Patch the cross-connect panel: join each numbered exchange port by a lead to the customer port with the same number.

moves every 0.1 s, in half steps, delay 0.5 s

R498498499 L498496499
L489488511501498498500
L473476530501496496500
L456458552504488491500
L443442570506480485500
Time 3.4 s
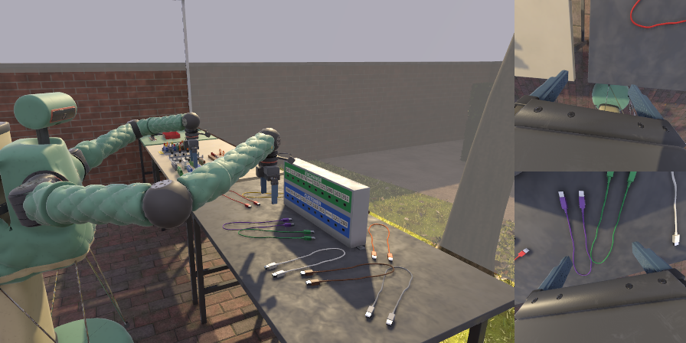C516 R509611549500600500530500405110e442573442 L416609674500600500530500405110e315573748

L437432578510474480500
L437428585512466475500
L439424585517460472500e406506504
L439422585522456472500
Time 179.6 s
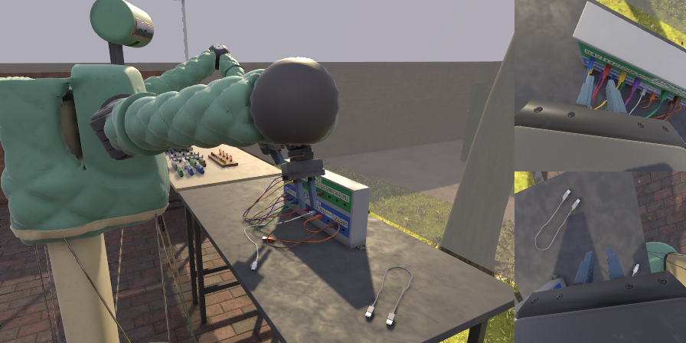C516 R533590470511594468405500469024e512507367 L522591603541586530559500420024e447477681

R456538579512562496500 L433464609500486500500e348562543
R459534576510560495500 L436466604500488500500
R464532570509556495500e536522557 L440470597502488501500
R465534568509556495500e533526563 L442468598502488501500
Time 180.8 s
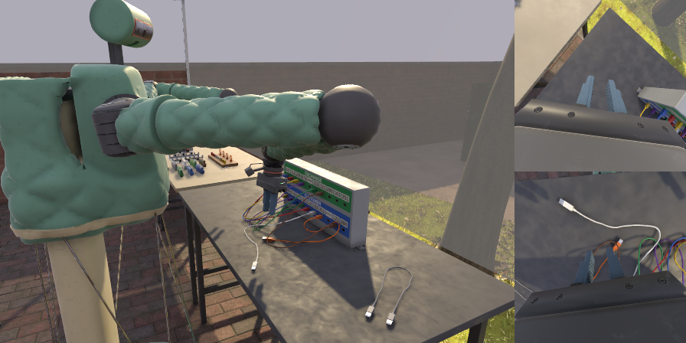C516 R506614522491599494452501588024e542520411 L482571672531587539579499438024e351526707

R496556499500530494500e503548514
R497540497501516496500e500534511
R499516497
hold
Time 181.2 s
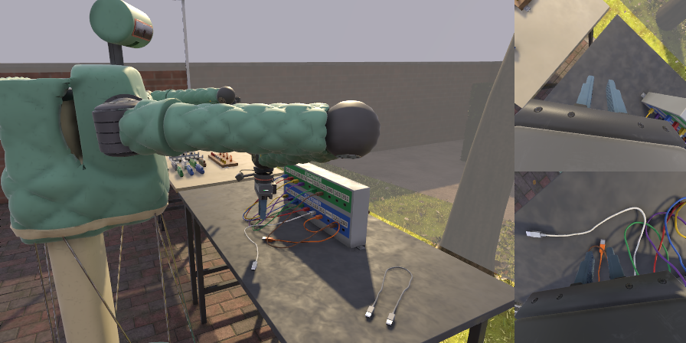C516 R502625532496600499496501600024e546530422 L480570677530587540580500440024e349529707

hold
hold
hold
R501498498 L498496495
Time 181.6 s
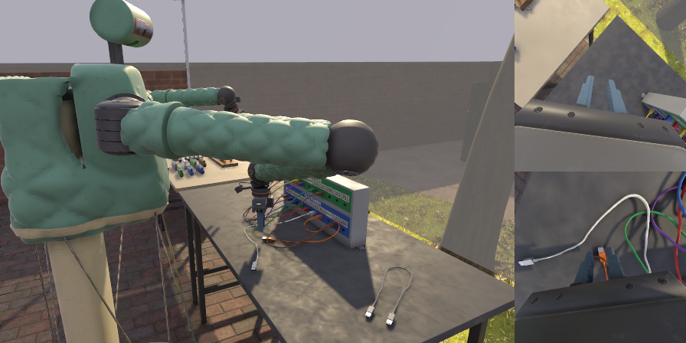C516 R501635533500600500515500599024e546537423 L479570677530587540580500440024e348530707

R501500496 L498496493
L500496494
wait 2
R499522497500502500500
R501546496500504500500
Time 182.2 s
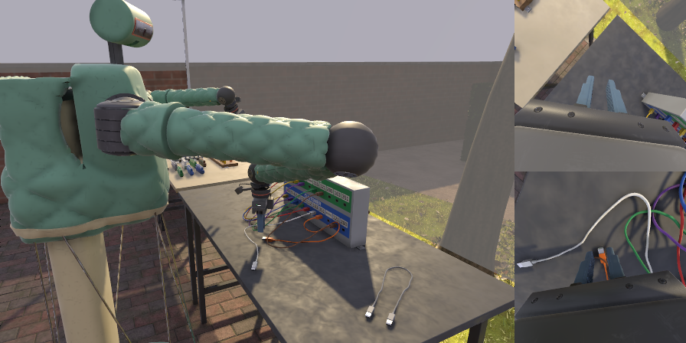C516 R502636533500600500515500599024e546537423 L479570676530587540580500440024e348529707

R511550494500504500500
R519536495e499516502
R515516495
L497496497
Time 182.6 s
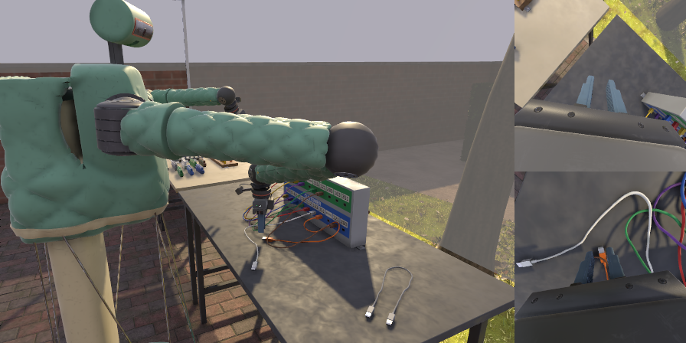C516 R502636532500600500515500599024e546537423 L480570676530587540580500440024e349529707

R499498497
hold
hold
R501498498500502500500
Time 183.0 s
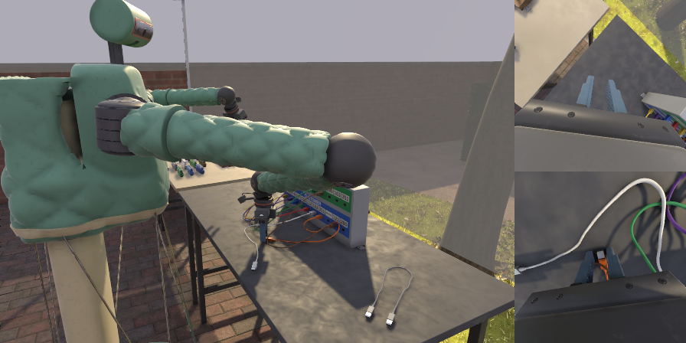C516 R504645532500600500517500598024e545543422 L480570676530587540580500440024e349528707

R499498497500502500476
hold
hold
hold
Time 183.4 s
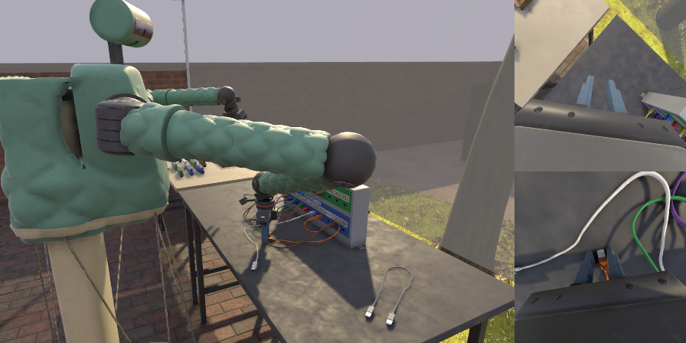C516 R505646532500600500517500598024e545543422 L480570676530587540580500440024e349529707

hold
hold
R480494501500498500500
R463488501501494498500
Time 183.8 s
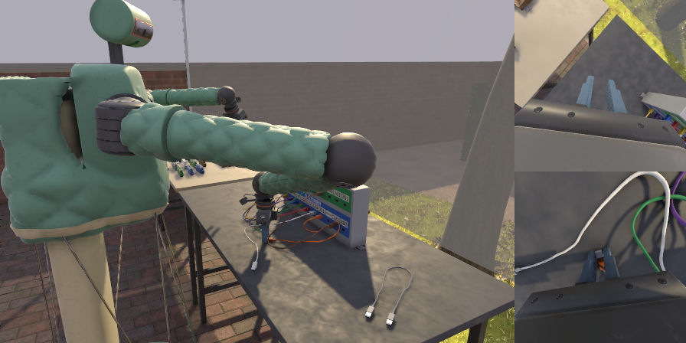C516 R505646532500600500518500598013e545543422 L480570676530587540580500440024e349529707

R466488487501480498500
R486490471500466500500e499476491
R496492460499458502500
R502492458500456500500
R502492456500456500500
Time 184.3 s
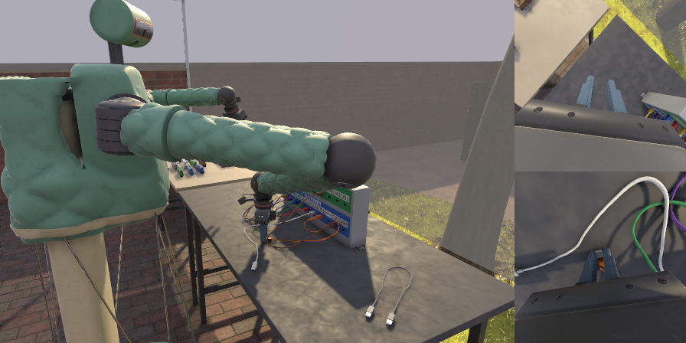C516 R502645532500600500517500599013e545543423 L480570676530587540580500440024e349529707

R506490451500454500500e489468461
R515490435500458500500e481458443
R525490420500458500500e471458422
R532488407500460500500e459456407
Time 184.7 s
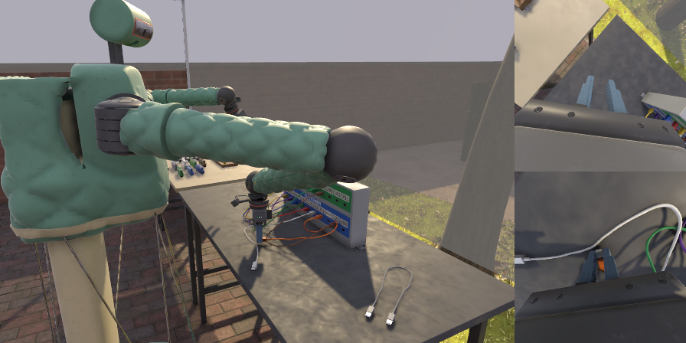C516 R500644526500600500492500600013e545539421 L480570676530587540580500440024e349528707

R534490402500462500500e448470398
R536486402498464499500e431500380 Le510482502
R534492402498468499500e413536367 Le510480502
R532496401500472500500e402548371
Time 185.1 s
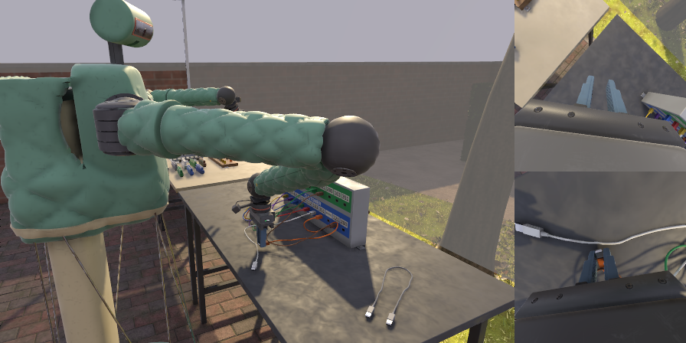C516 R502642514500600500460500592013e542533410 L480570676530587540580500440024e349529707

R531496400500474500500e405526387
R529496404500476500500
R528498408500478500500e413510421
R528500408498480499500
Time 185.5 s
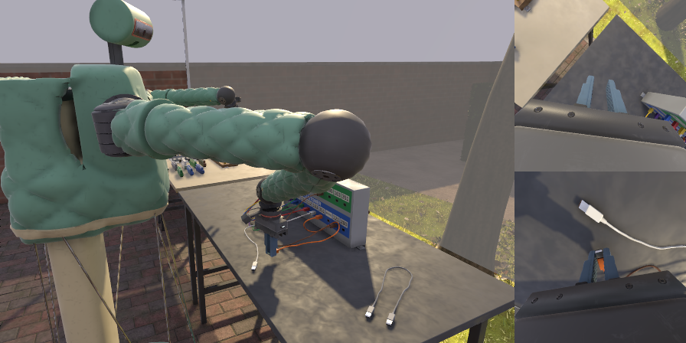C516 R510640494500600500437500578013e530527386 L480570676530587540580500440024e349529707

R526500407499482497500
R526500407501484498500
R523502408500484500500
R523506414500484500500
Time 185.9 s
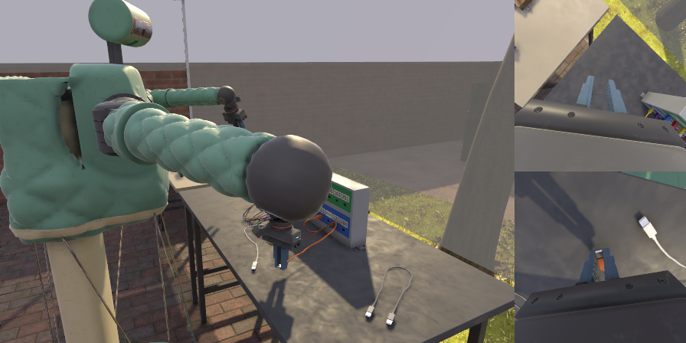C516 R517640471499600500422499563013e504534356 L480570676530587540580500440024e349529707

R519512424500486500500
R512522442500492500500
R505526465498496499500
R502518484
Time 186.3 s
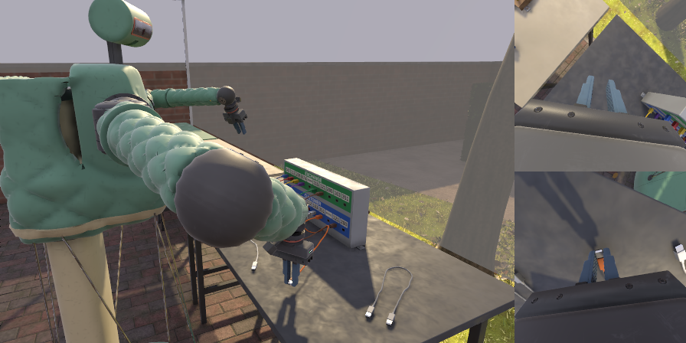C516 R522640454500600500416500554013e489534345 L480570676530587540580500440024e349529707

hold
hold
hold
hold
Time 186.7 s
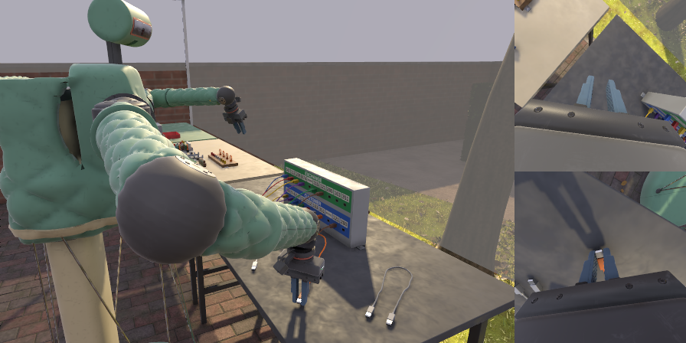C516 R526644439500600500412499547013e475534338 L480570676530587540580500440024e349528707

hold
R497498501
hold
hold
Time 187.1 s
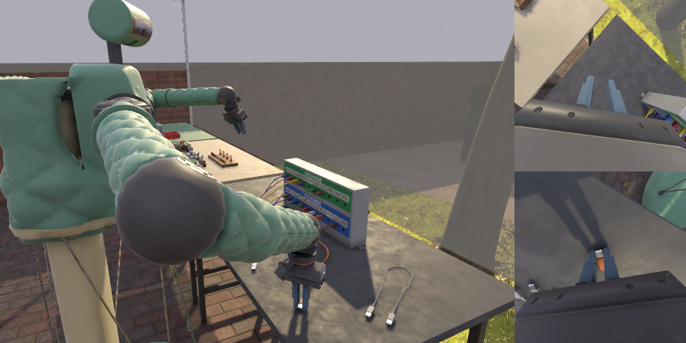C516 R526646438500600500411500546013e475534337 L480570676530587540580500440024e349528707

hold
R497498501502500501511
hold
hold
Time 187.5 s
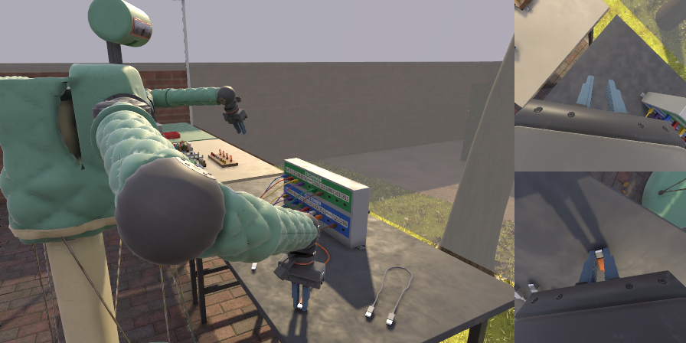C516 R526646438500600500411500546013e475534338 L480570676530587540580500440024e349528707

hold
hold
hold
hold
hold
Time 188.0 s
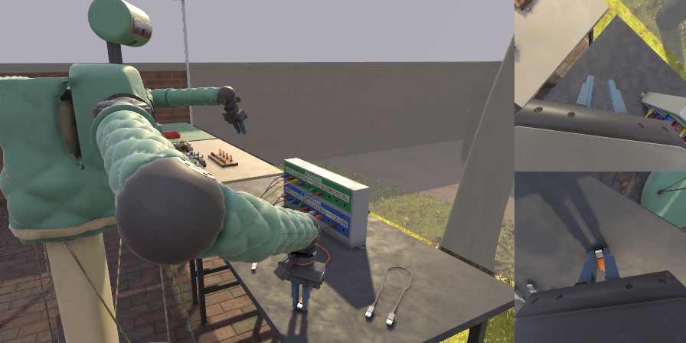C516 R526646439500600500411499546024e475534338 L480570676530587540580500440024e349528707

R510472497497500501500
R524450492493502502500
R558450484484504507500e545486522
R590462478476504512500e582482543
R613472476473506515500e603480560
R616478473470506516500e607482568
R619478471469506518500e607482577
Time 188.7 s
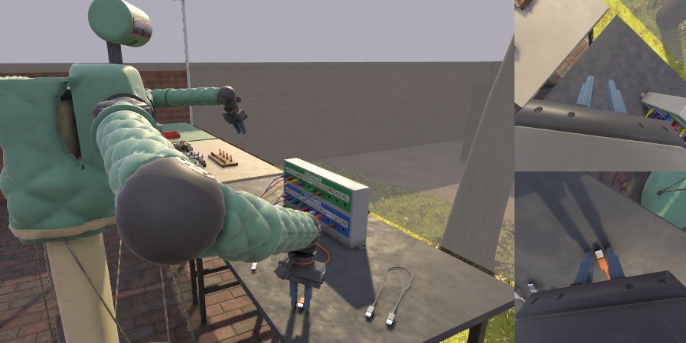C516 R527644438499600500411499546024e475534337 L480570676530587540580500440024e349528707

R617478471469506518500e605484582
R607482473472506517500e596488583
R598490476475506514500e589492584
R571508483481504510500e571506571
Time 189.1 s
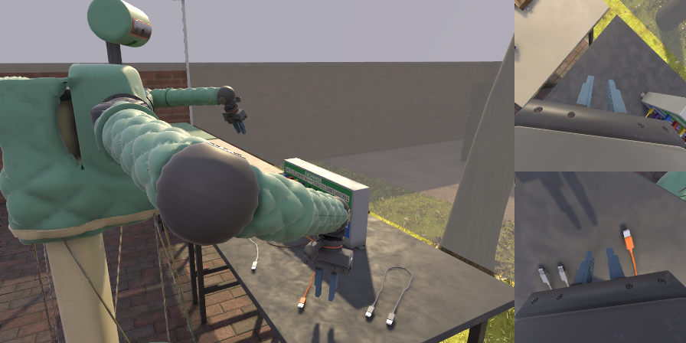C516 R544636434491599485413500549024e487531344 L480570676530587540580500440024e349528707

R543520489487502506500e549514551
R516518491e527510530
R504506495
R499498497
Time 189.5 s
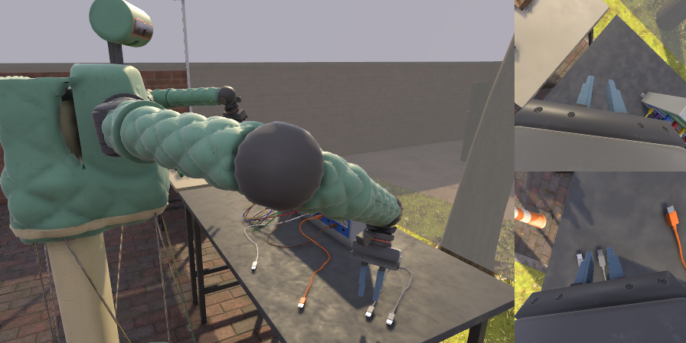C516 R571632428476590464416499554024e511527363 L480570676530587540580500440024e349529707

hold
R498502499
R499520497
R497538497
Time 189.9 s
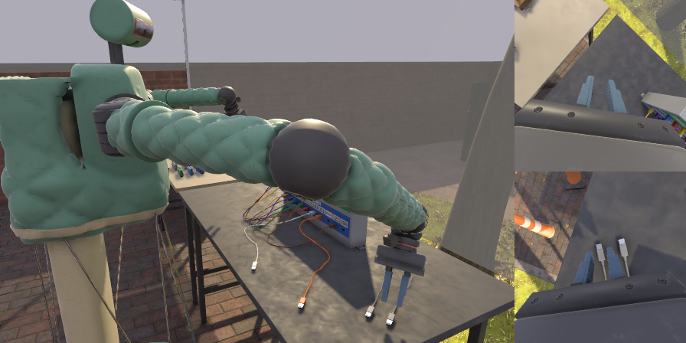C516 R580635426471586457417499556024e517528369 L480570676530587540580500440024e349529707

R497544497
R497536497501500498500
R499520497
hold
